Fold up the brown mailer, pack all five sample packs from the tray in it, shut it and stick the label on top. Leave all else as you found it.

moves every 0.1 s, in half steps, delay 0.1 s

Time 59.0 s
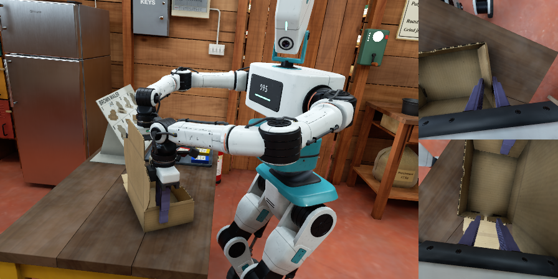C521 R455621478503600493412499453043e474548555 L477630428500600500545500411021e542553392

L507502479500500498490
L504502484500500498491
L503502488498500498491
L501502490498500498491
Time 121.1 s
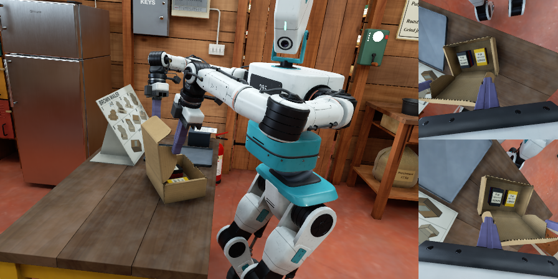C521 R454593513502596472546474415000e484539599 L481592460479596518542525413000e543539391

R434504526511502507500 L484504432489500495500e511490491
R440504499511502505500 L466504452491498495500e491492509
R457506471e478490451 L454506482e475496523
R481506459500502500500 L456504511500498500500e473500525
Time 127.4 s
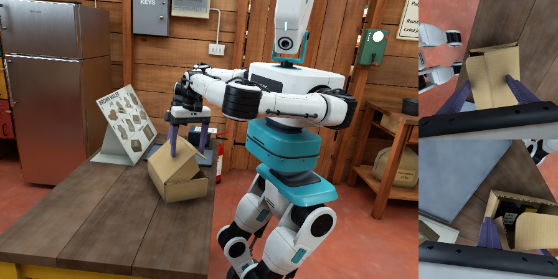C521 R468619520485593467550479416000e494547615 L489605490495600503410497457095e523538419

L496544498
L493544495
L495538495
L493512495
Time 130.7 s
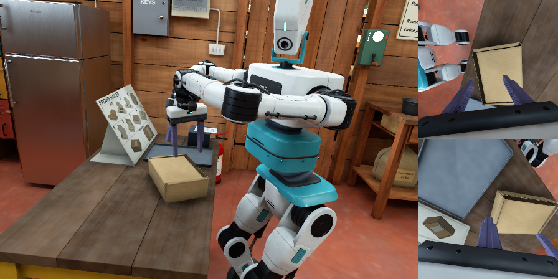C521 R467607530483595472546483413000e501544621 L490600490507599509410510458082e523537419

hold
R500502500
hold
hold
hold
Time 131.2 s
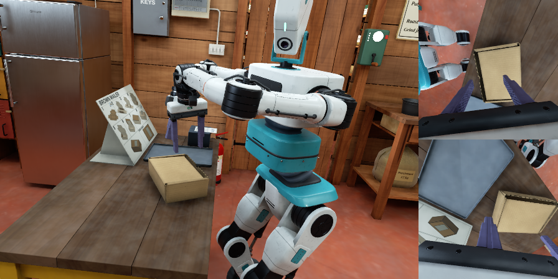C521 R466606531483595473546483413000e500544620 L490600490507599509410510458082e523537419

R500500502
hold
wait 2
R497488522486516496514 L511496455503484504497
R497474544471530492509 L525492410505468511493
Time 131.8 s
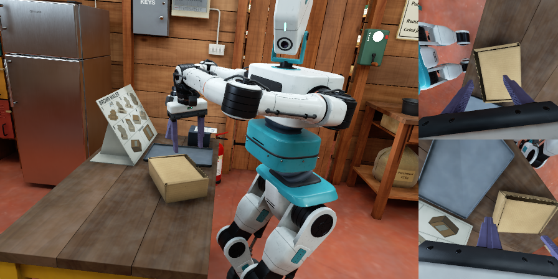C521 R466606531483595472545482413000e504544623 L490600489507599510411510457082e525537415

R496466550465536492500 L533490391505460513500
R494466552465538492513 L533490393505460513494
R492468551467536490500 L529490393505462513500e596498403
R494470552467536490509 L529490393505462513496e605496414
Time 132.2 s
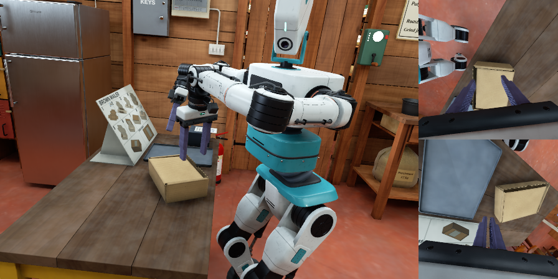C521 R465600541479587455521460411008e521545633 L496598469494599513424504435071e539537396

R496480550465536492500 L531490393505460511500
R498490546465536492504 L531490391505460511496
R499500540467536490500e586512508 L531490391503462510500
R500510532467536490505e578514503 L531490391503462510497
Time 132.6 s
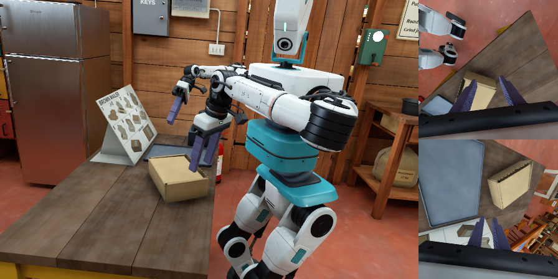C521 R464595553469573439491434425021e548547639 L503595442478597514450501414063e570539375

R501518528467536490500e576514501 L531490393505460513500
R503524529467536490504 L530492401503464510500
R505528529467536492500 L518496438501478506500
R505532529467538492504 L505498478
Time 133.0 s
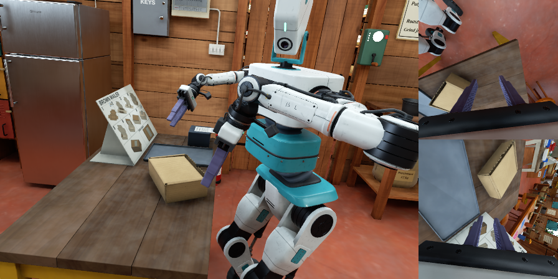C521 R465599560456559433468419450030e564551638 L509593420467594509475501403060e594542371

R503534529467538490500
R503532527469534490500
R504518517480520496500
R501506506
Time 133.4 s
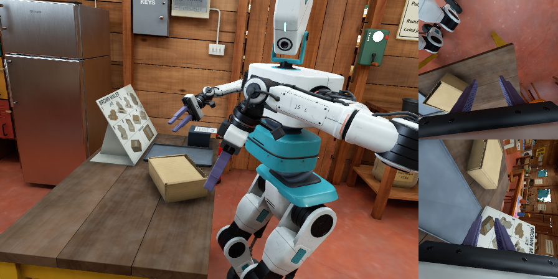C521 R466605565442547433454414479034e573555636 L510593419467594509476501403060e594542371

R500502500500500498500
hold
hold
hold
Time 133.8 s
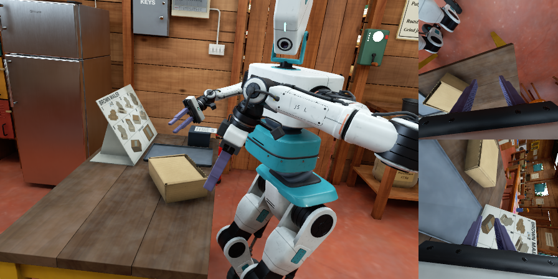C521 R466606566441546434453413483034e574556635 L510593419467594509476501403060e594541371

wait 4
B498500496
B492500485
B484500469
R503498504 L502498504 B476501453
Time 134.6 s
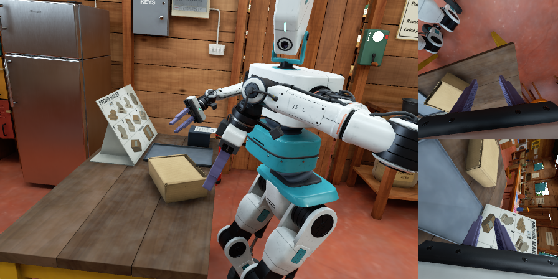C521 R470606570439546436452414484034e583556637 L509593422467594510473501404060e590541372

B469502442
R502500502 B466502435
B465502433
B466502435
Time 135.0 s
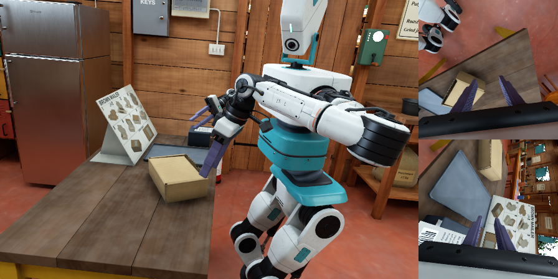C521 R492606591429546446450414492034e612556638 L507593439469594515458501409060e581541376

B469502441
B475501452
B483501466
B491500482
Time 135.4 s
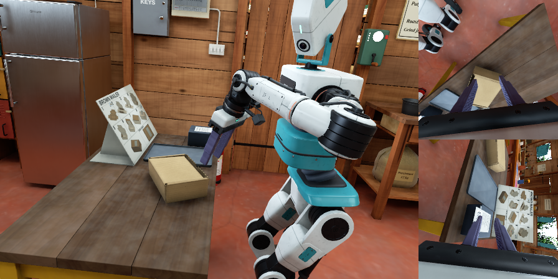C521 R522606610421545460450413501034e648557635 L509593457472594520443500418060e570541383

R496500498 L498500498
R496500498
hold
hold
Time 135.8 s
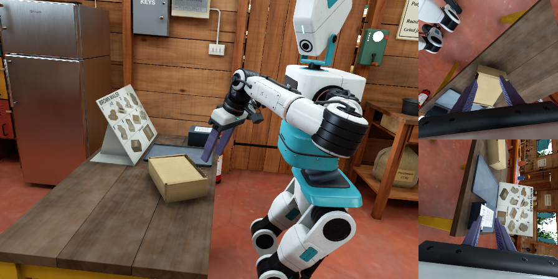C521 R527606613419546462450413502034e654556634 L509593460473594521440500420060e568541384

hold
R496530500
R490558499
R479554493
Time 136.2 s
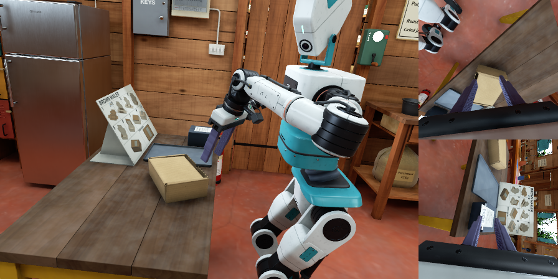C521 R526611612420546462450414502034e651559635 L509593460473594521440501420060e568541384

R469538488500500500496
R464524484
R464512482500500500484
R475506487
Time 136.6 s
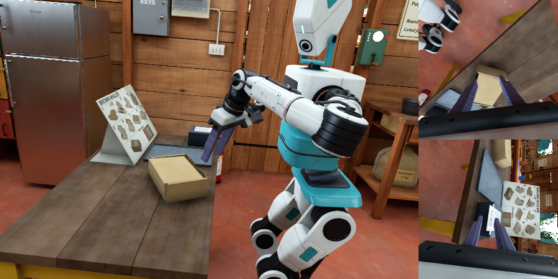C521 R519618609419545462450413502021e642561641 L509593460473594521440501420060e568541384

R487502494500500500482
hold
hold
hold
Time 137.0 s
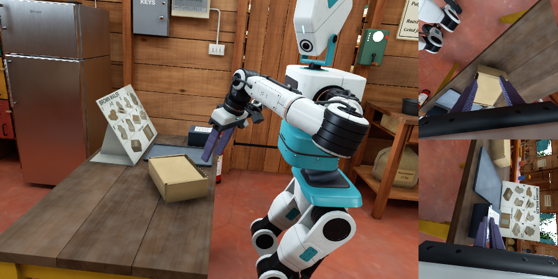C521 R517617608419544462452413502005e641561642 L510593460472594521440500420060e568541384

R498510500
R498496500
R498478500
R500454500
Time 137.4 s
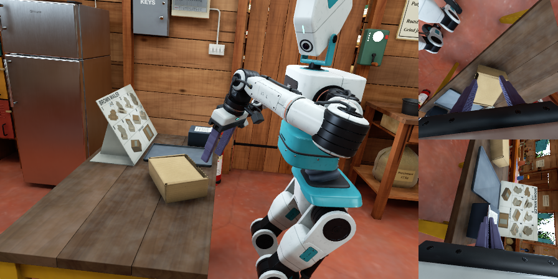C521 R516615608418543462452412502001e641560642 L510593460473594521440501420060e568541384

R498420500
R492392499
R481378492500498498500e498450504 Le500502500
R475418457500494496500
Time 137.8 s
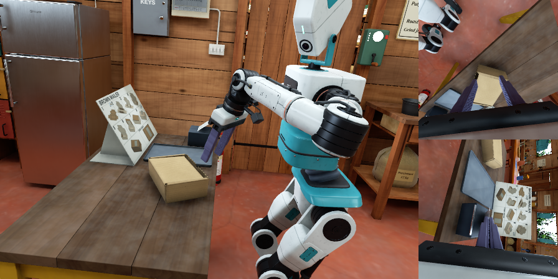C521 R515596608420546462450414502000e641546644 L509593460473594521440500420060e568542384

R473470420500490496500
R472496400500488496500
R472498396501488494500e412494530
R474496396499488494500
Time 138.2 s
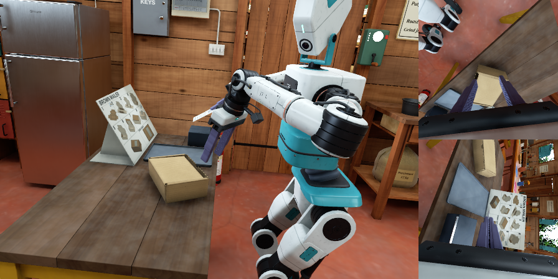C521 R509589594424549457447415498000e629539649 L509593460473594521440501420060e568542384

R474494400501490494500
R472494400501490494500
R472496402501488494500
R474498402501488492500
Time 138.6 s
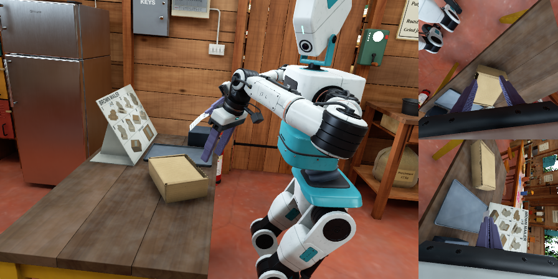C521 R503588571431553451443418492000e606545653 L509593460473594521440500420060e568542384

R474498402501488492500
R474498400501488494500e379514469
R474502400501488494500 Le502492500
R474504402501488494500
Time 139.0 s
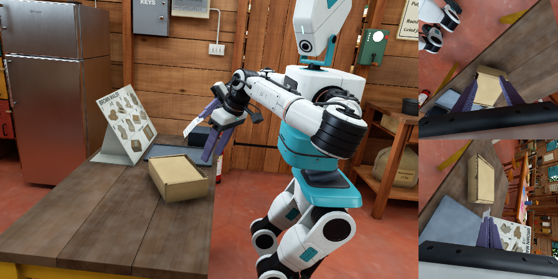C521 R497588549439557445439422486000e579550649 L509593460473594521440500420060e568542384

R475508402501488494500
R474510402501488494500
R474510402501488494500
R475510402501488494500
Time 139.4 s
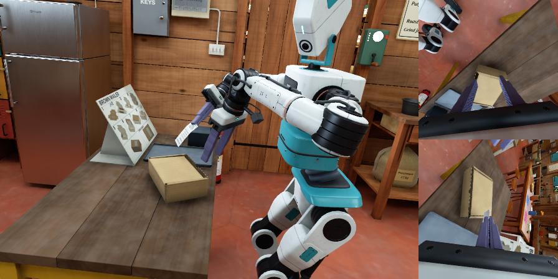C521 R491589527447560440437425480000e556552636 L509593460473594521440500420060e568541384

R475510402501490494500
R475510404503490494500
R477510411501488494500
R479506425500490496500
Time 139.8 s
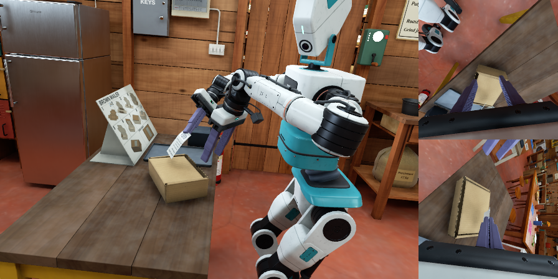C521 R484592503457564437435429472000e537554614 L509593460473594521440500420060e568541384

R485504444500494496500
R491502471
hold
hold
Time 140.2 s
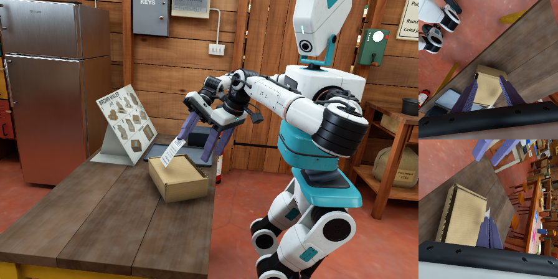C521 R482593492461566435434431469000e533554607 L509593460473594521440500420060e568541384

hold
hold
hold
R498500500
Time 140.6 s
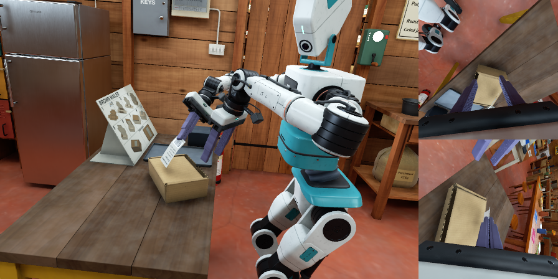C521 R482593493461565435435431470000e533554607 L509593460473594521440501420060e568541384

Re500490502
R498500500500498500500
hold
R500500500
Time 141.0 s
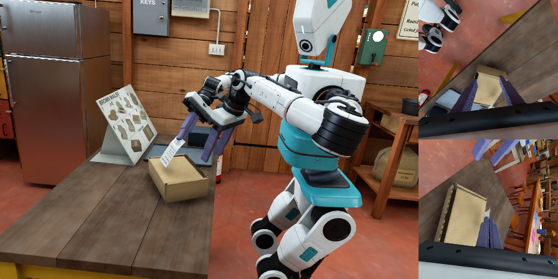C521 R481593493461565435435431469000e533553607 L509593460473594521440501420060e568541384

hold
R502512500
R502538502
R503550504500502500500
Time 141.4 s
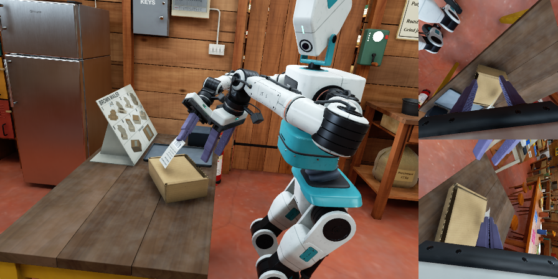C521 R482596493462565435435431469000e533555607 L509593460473594521440501420060e568541384

R511544507
R519536510500500502500
R523534511498500504500
R521536509498500504500
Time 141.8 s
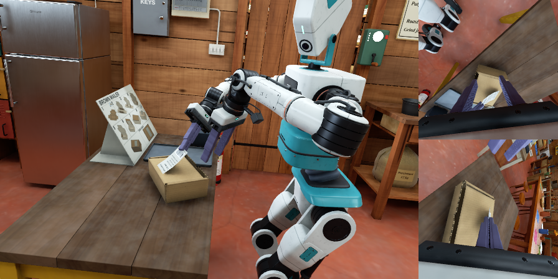C521 R485605495460564435436429470000e536561610 L509593460473594521440501420060e568541384

R517538508500500504500
R513536506498500504500
R508536503498500504500
R504528502500500504514
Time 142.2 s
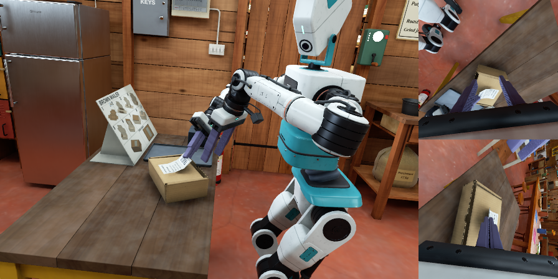C521 R488612496458562434438428471000e538566612 L509593460473594521440501420060e568541384

R502512500500500502510
hold
R500500500
hold
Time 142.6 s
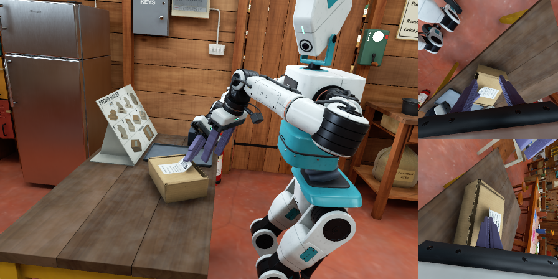C521 R488615496458562434439427471011e539569612 L509593460473594521440501420060e568541384

hold
R511496505500500498500
R532488516
R534480516503500494500
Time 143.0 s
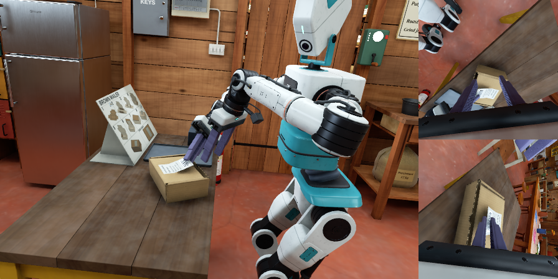C521 R490614497458562434438427471011e539568613 L509593460473594521440501420060e568541384

R515476508506500487500
R489488491508500485490
R467518472505500489500
R465536472503500492500
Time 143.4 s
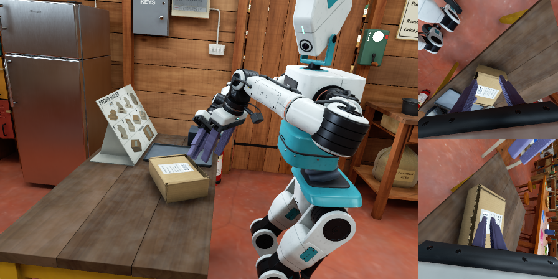C521 R491611497463568436432434468008e538564613 L509593460473594521440501420060e568541384

R480530485
R492522497
R498518500
R500506500
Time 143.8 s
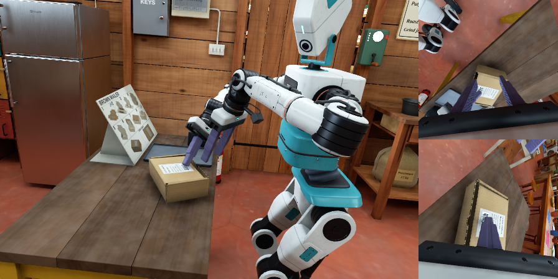C521 R487618494465569437431435468000e536566607 L509593460473594521440500420060e568541384

R500490500e496486500
R483482492
R453482476
R447496473
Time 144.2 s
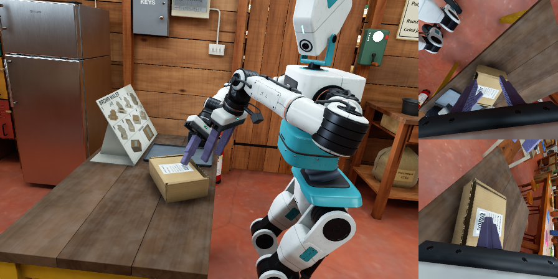C521 R484615493465569437431436468000e535564606 L509593460473594521440500420060e568541384

R469510486
R490516497
R500516502
R500506500
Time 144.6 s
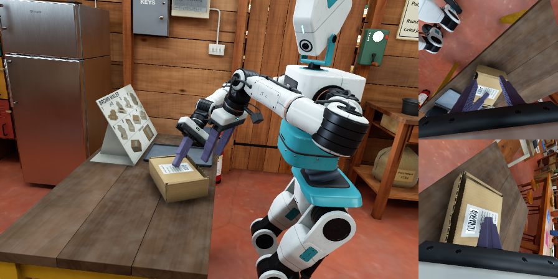C521 R478617490465569437431435468000e533564601 L509593460473594521440500420060e568541384

R500490500
R483482492
R453482476
R449496474
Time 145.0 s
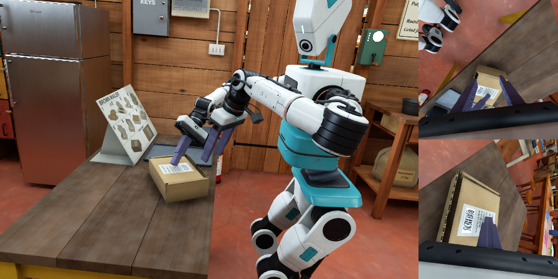C521 R474615487465569437431436468000e531563597 L509593460473594521440500420060e568541384

R471510486
R490516497
R498518502
R500506500
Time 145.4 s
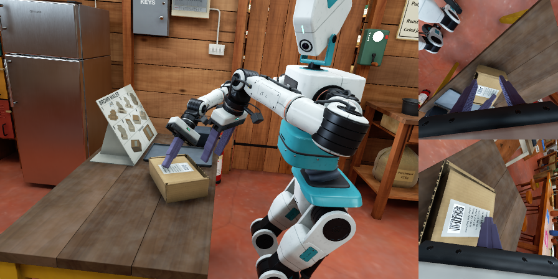C521 R470617485465569437431435468000e530564593 L509593460473594521440500420060e568541384

R500490500
R513466510502500500518
R533438526500500504500
R552430538498500504534
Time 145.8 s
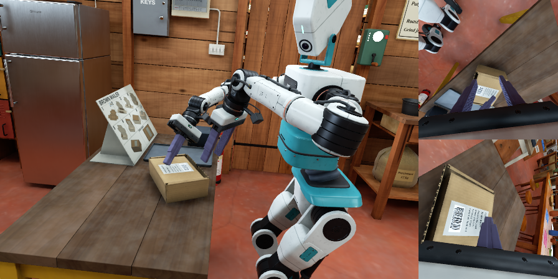C521 R472612487464569437431435468000e530562595 L509593460473594521440501420060e568541384

R568438538498500502500
R576446537500500502519
R580450538
R563460530e519476545
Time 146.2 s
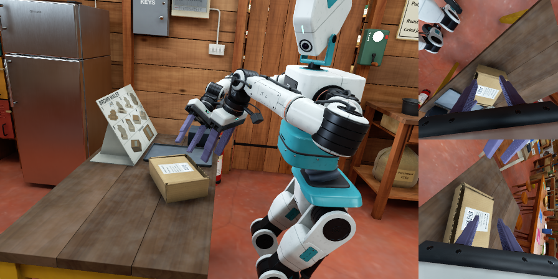C521 R489597497462567436433433469050e535555612 L509593460473594521440501420060e568541384

R529482514e508484519
R506498501
hold
hold
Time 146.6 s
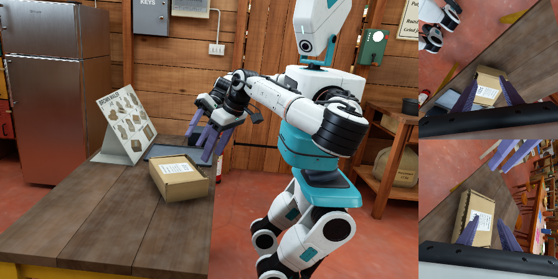C521 R493595498463568437433433468050e536553614 L509593460473594521440501420060e568541384

hold
hold
hold
hold
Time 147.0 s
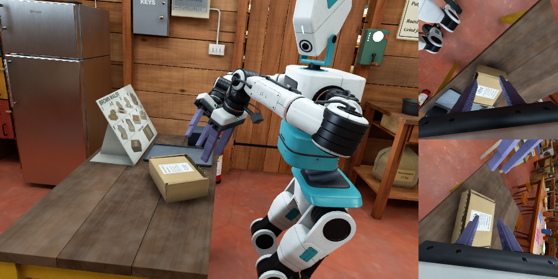C521 R493595498463568436433433468050e536553614 L509593460473594521440501420060e568541384

hold
hold
hold
hold
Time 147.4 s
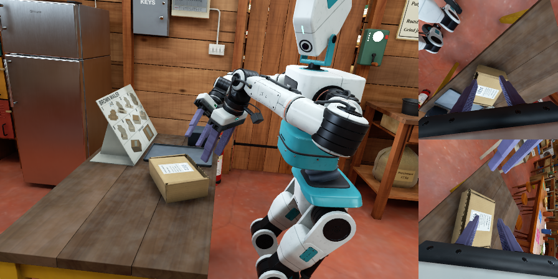C521 R493595498463568436433433468050e536553614 L509593460473594521440501420060e568541384

done
